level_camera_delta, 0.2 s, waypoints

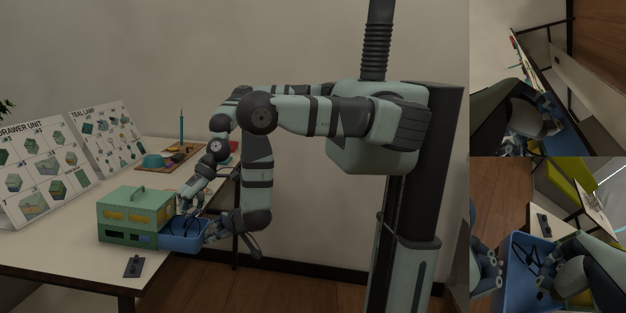R -104 444 937, -1 100 1, -78 0 -63, 0, tips 15 32 91, 16 44 92, 6 38 53, -9 36 47. L -52 497 921, -78 62 12, -16 -1 -99, 8, tips 13 -23 105, 13 -51 105, 6 -37 56, -9 -36 50. Base. Camera 1323, 1 27 96, 100 -4 0

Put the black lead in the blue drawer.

R502522507500485500501t501508496i502492495m500500500r500500500 L500500500500500500492t500495499i500505499m500500500r500501500 B500500500
